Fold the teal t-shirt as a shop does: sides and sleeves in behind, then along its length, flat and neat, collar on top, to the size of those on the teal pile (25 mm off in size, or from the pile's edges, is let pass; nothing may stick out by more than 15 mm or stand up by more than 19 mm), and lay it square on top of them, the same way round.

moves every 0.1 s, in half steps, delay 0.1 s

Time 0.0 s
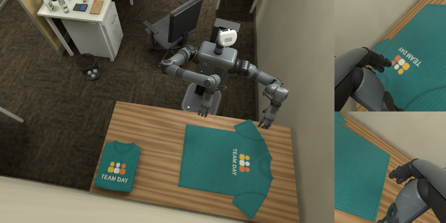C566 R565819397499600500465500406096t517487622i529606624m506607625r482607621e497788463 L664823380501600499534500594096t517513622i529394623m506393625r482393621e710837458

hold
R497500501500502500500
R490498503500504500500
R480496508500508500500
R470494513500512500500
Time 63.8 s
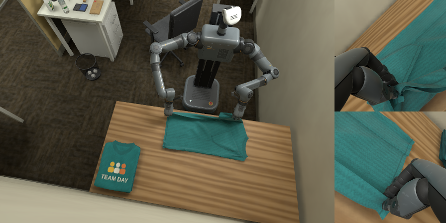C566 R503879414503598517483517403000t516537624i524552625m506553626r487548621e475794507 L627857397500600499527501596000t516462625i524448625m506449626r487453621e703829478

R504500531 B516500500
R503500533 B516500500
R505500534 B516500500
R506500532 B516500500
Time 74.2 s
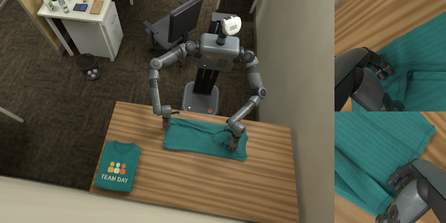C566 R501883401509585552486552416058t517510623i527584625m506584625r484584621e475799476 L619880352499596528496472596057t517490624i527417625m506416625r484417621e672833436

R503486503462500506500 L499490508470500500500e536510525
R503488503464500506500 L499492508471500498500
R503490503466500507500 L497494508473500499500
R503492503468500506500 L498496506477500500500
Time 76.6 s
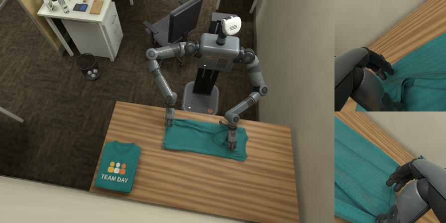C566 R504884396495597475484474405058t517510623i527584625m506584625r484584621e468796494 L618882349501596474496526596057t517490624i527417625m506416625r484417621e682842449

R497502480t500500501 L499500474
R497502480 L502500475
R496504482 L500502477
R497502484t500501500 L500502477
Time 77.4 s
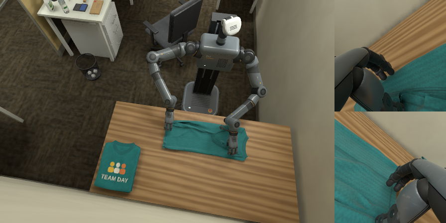C566 R503884389495597475484475405058t517510624i527584625m506584625r484584621e469798489 L619883340501597474495526596057t517490624i527417625m506416625r484417621e677841444

R499500502 L499500497
L500500494
R500502506 L500500487
R502502511498498499500 L500500483
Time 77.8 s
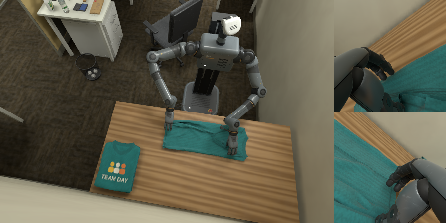C566 R503884389495597475484475405058t517510624i527584625m506584625r484584621e469798490 L619883339501596474495526596057t517490624i527417625m506416625r484417621e676840444

R504502514 L500500477500502500500
R503502516 L501502473
R500502517t500500499 L500500470
R502502518t500499499 L500500470
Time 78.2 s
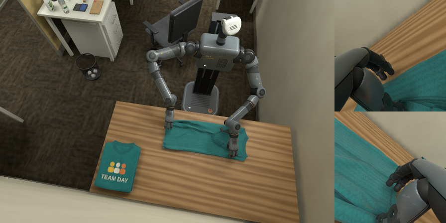C566 R503885392496597474484474405057t517511624i527584625m506584625r484584621e468797492 L619883334501597474496526596057t517490624i527417625m506416625r484417621e673839441

R503502516 L500500470
R503500516t500499500 L502500471
R503500516 L501500468500500500500
R503500516 L501500468
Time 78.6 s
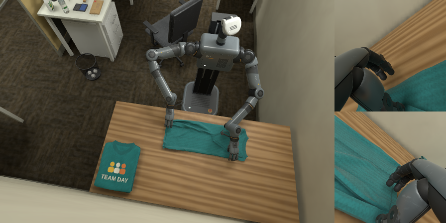C566 R504885396496597474484474405058t517510623i527584625m506584625r484584621e468797494 L619883328501597474496526597057t517490624i527417625m506416625r484417621e669838438

R503500516 L500498470
R502500513 L500498475
R501500509 L502496482
R500496506502500501500 L501494485502502501500
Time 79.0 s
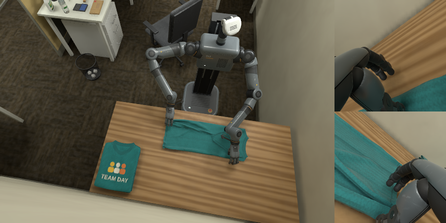C566 R504885399496596474484474405058t517510623i527584625m506584625r484584621e467796496 L619883321501597474496526597057t517490624i527417625m506416625r484417621e663836435

R501488503504500499500 L498484487506506500500
R502480501509500499500 L497474490511508500500e498470482
R501476498511500498500 L498468493513510498500
R499472497511500498500 L501466498513512498500
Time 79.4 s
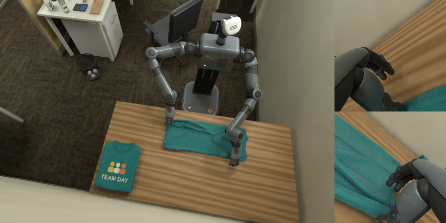C566 R505883400496597477484477404058t517510623i527584625m506584625r484584621e467794497 L618880319500598479500521598057t517490624i527417625m506416625r484417621e662832432

R499470497514500496500 L499466508513512498500
R501470498514500496500 L500464517515510499500
R501470496514500496500 L501462526515510499500
R499470496516500497500 L504460531513510498500
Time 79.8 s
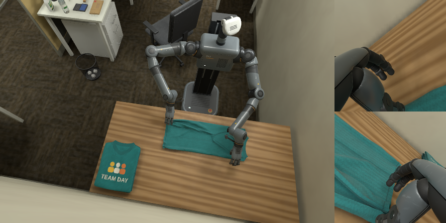C566 R505877400498599487484487402058t517510623i527584625m506584625r484584621e467790496 L618873320499599489508511599057t517490624i527417625m506416625r484417621e663826430

R499472497513500498500 L504466531511510500500
R501478498511500498500 L503474527511508500500
R501484498507500498500 L503482520509506499500
R501490498504500499500 L500488513
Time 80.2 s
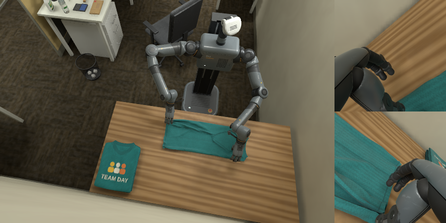C566 R505871400500600497483497401058t517510623i527584625m506584625r484584621e468787495 L619865327499600498515502599057t517490624i527417625m506416625r484417621e669823430

L500494506
L501498503
hold
hold
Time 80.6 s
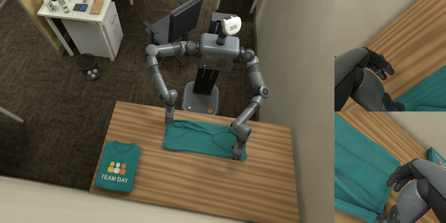C566 R505870399500600500483499401058t517510623i527584625m506584625r484584621e468787495 L619864329500600500517500599057t517490624i527417625m506416625r484417621e670823430

R506500500498500499500
R516500497498502499500
R530500494496504501500
R542500489491506501500
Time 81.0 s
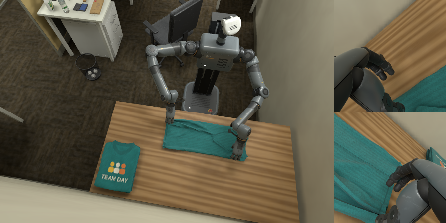C566 R507870399500600498482498402058t517510623i527584625m506584625r484584621e468787495 L619864329500600500517500599057t517490624i527417625m506416625r484417621e670823430

R554500485489508502500
R561504483488508504500
R561506483488508504500e514518454
R558508485488508504500
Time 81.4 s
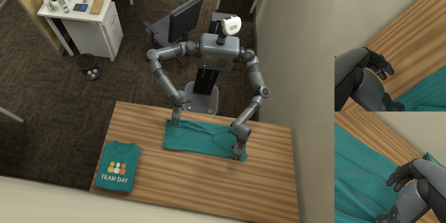C566 R519870395498599490477489403058t517510623i527584625m506584625r484584621e470791488 L619864329500600500517500599057t517490624i527417625m506416625r484417621e670823430

R553510487488508504500
R546514489490508503500
R540514489490506503500
R536516489490506503500
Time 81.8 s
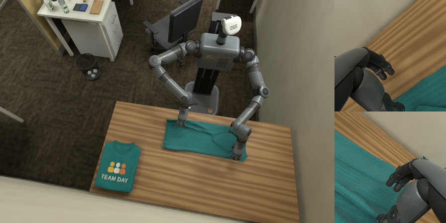C566 R529873392495598482472481406058t517510623i527584625m506584625r484584621e474796478 L619864329500600500517500599057t517490624i527417625m506416625r484417621e670822431

R529522489492506504500
R524526492495506502500
R517528493495504502500
R510526497
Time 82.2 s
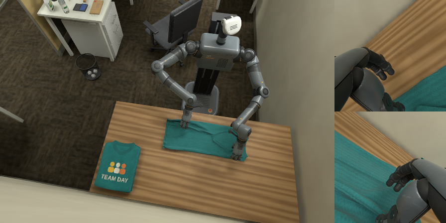C566 R536877390492597477468475409058t517510623i527584625m506584625r484584621e478802471 L619864329500600500517500599057t517490624i527417625m506416625r484417621e670822431

R503524499
R500522500
R500520500
R500514500
